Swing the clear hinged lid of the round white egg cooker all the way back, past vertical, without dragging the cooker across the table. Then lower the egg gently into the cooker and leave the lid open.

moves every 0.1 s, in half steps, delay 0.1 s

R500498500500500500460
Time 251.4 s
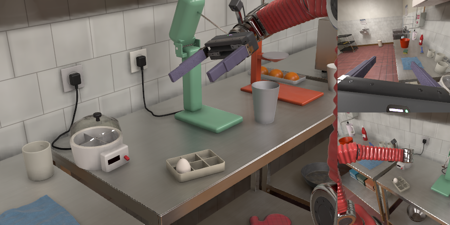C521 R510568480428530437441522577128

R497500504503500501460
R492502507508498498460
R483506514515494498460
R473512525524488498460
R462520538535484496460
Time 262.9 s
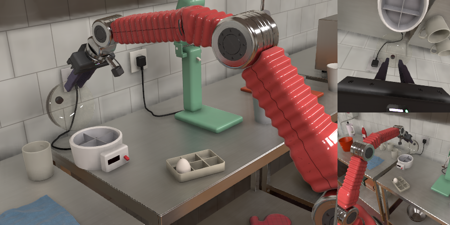C521 R422597565446569549433500426034

R486498512
R494498506
hold
hold
hold
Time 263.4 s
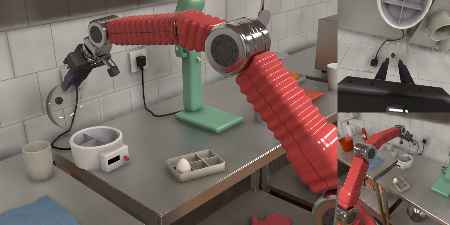C521 R420597568446568549433500426034

hold
R508494491499500498522
R521494481
R541494463498502497500
R559500450494502494500
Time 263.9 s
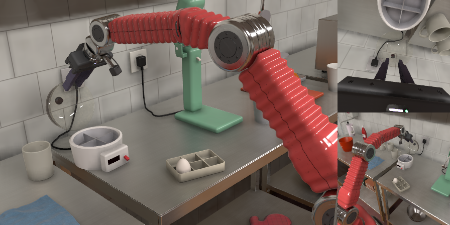C521 R422597565447569549432500426039

R576506439493502492500
R587516435491502492500
R595524433490504490500
R598532438489504488500
R599536440489504488500
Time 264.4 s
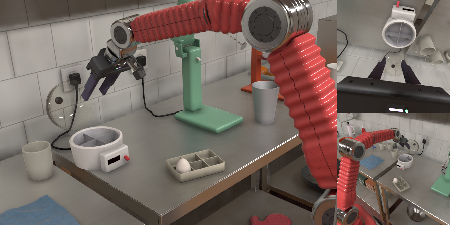C521 R443601549453575546431500428056

R601536439489504488500
R600536437489504488500
R598536438489504488500
R598536438487504489500
R601534439487504489500
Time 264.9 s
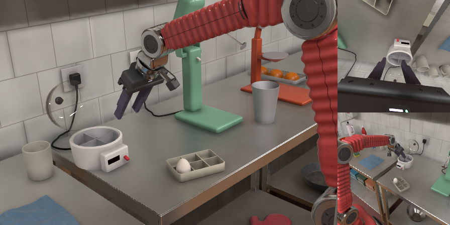C521 R469611534461583540428500430056

R601534439489504488500
R599534440489504488500
R599536440489504488500
R597534441490504490500
R589530443490502490500
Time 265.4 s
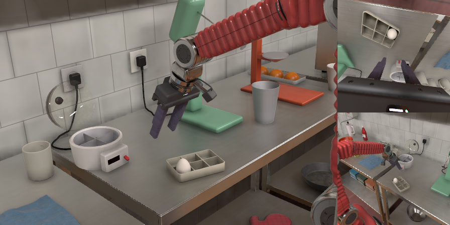C521 R494620518470589533426500433056

R576526452491502492500
R555518467493502492500
R536512478
R517504490498502497500
hold
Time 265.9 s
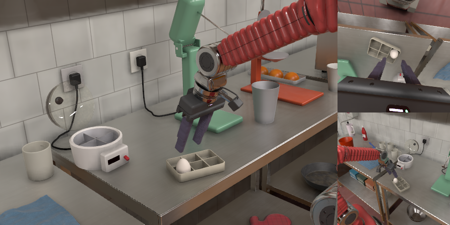C521 R510626508475592529425500434056

R500498500499500498500
hold
R498498501500500500497
R497504504500500500497
R496512505
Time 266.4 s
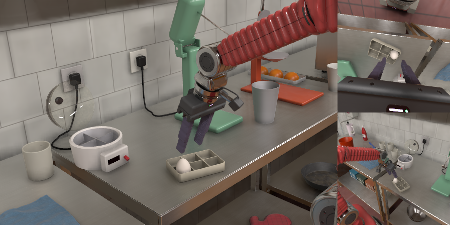C521 R510626508476593529425501434056

R492524507
R489534509500498500497
R486542512
R486544515
R487542514
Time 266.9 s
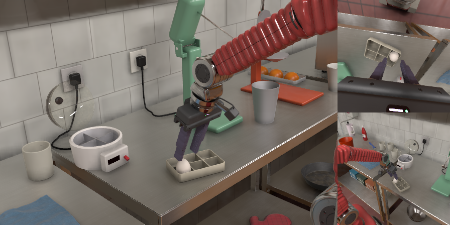C521 R507634511476593528425501433050

R488536511
R492530509
R492526507498500501497
R496516505498500501497
R497508504500500500500
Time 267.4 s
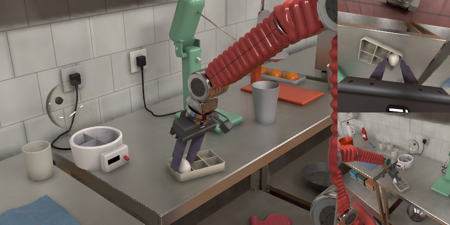C521 R505643513476593527425500434050

R499502503
R500500500
R500500500500500500497
hold
R500500500500500500497
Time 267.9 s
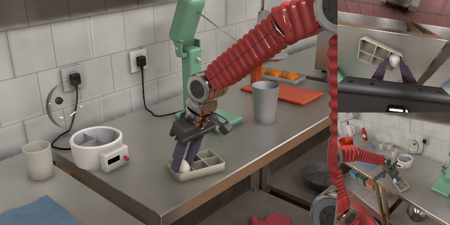C521 R504644514476593527425500433044

hold
R500498500500500500497
hold
R500498500500500500497
R500498500500500500497
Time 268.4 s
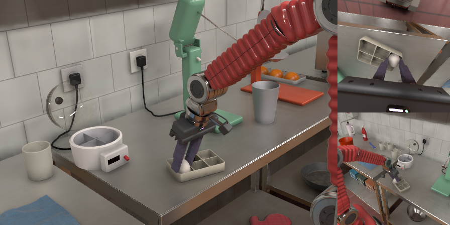C521 R504644513476593527425500433040

R500498500500500500497
R500498500500500500497
R500498500502500499497
R500498500502500499497
R500498500500500500497
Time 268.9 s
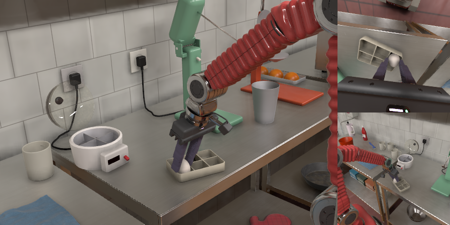C521 R504644514476593528425500433040

R502498499500500500497
R500498500500500500497
R500494500
R501486502
R500468500
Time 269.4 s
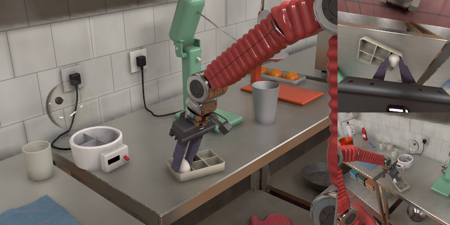C521 R504644513476593527425500433040

R500452500
R493438504501498502500
R484432512501496502500
R468428520501490502500
R454432528501486502500
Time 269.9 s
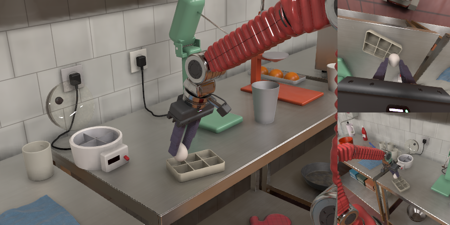C521 R502630515474593527427500432040

R439444539501480502500
R429458545502476503500
R421474551502472503500
R416484554503470505500
R412490556503468505500
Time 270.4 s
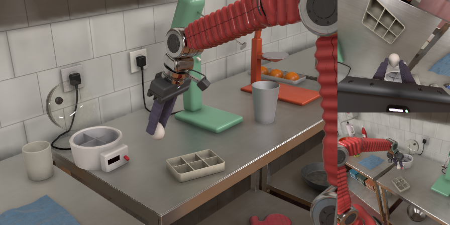C521 R485619526468592522442499418040

R411490555504466507500
R411492555504466507500
R413494554504468507500
R418500551503472505500
R427506546503476505500
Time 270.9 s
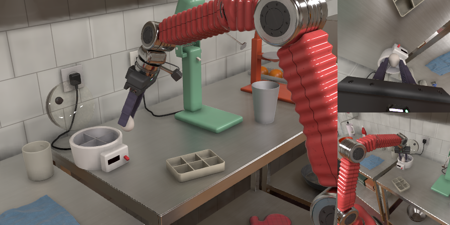C521 R462618540459590513468499405040

R439514539502482503500
R452516529502488503500
R470516519
R481510511501498502500
R491504505
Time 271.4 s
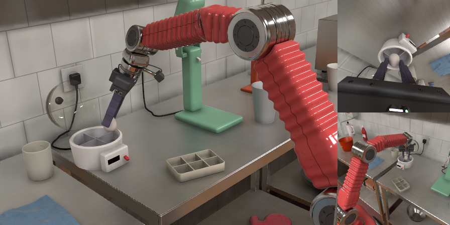C521 R450622548455589509480500402040

hold
hold
R502504499
R502512499
R501522497502498499500
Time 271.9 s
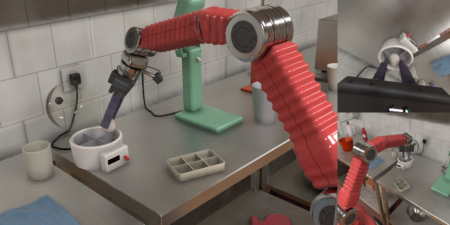C521 R449623549455589509480500402040

R499528498
R499532498
R500530500
R502524499
R502518499
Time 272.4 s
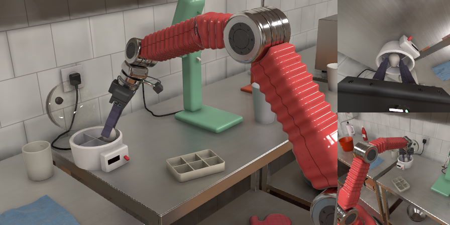C521 R448631549455589509481500402040

R502508499500500500497
R500502500500500500497
R500498500500500500497
R500496500500500500497
R502496499500500500497
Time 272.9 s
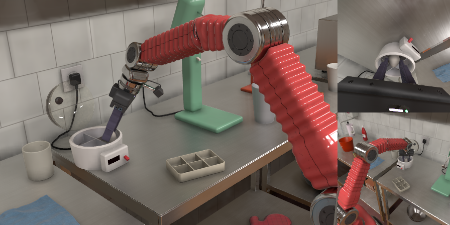C521 R448633549456589509481500402040

R502496499500500500497
R500498500500500500497
R500496500500500500497
hold
hold
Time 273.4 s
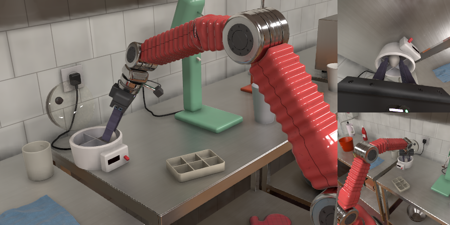C521 R449633549456589509481500402040

hold
R502498499501500502497
R502500499501500502497
R500502500500502500497
R499504498500500500497
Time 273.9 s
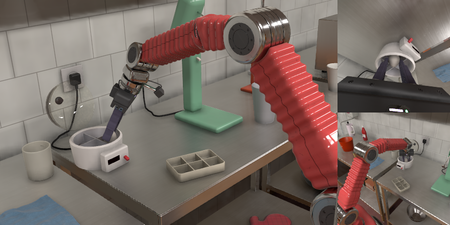C521 R449633549455589509481501402040

R502498499
hold
hold
R499498498
hold
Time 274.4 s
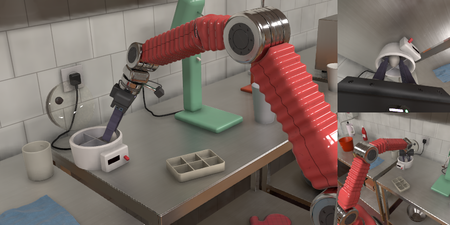C521 R449633549455589509481501402040

hold
R500498500500500500510
hold
hold
hold
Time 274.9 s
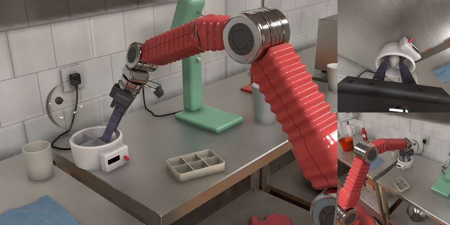C521 R449633549455589509481501402041

hold
hold
R501496497
R501490497
R502482499
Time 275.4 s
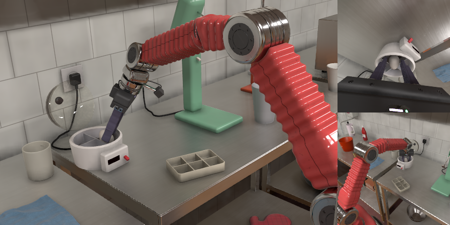C521 R449633549455589509481501402050

R504470500
R506458499
R512444498
R520436495
R528428493
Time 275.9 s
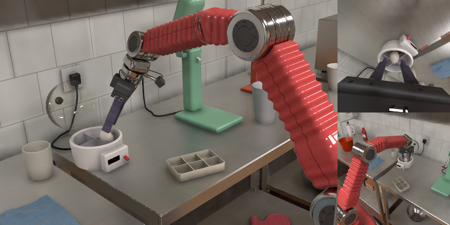C521 R450624548455589509481501402050

R533426493
R533428493
R528438493
R522456494
R514470497
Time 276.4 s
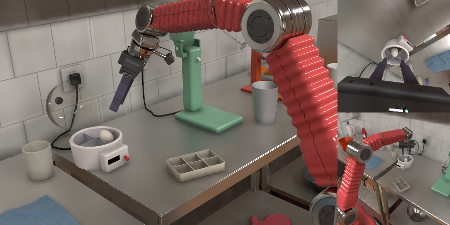C521 R458607547455589509481501402050

R508486498
hold
hold
hold
hold
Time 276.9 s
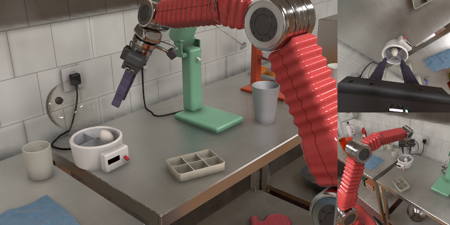C521 R459605546455589509481501402050

hold
R497498499
hold
hold
hold
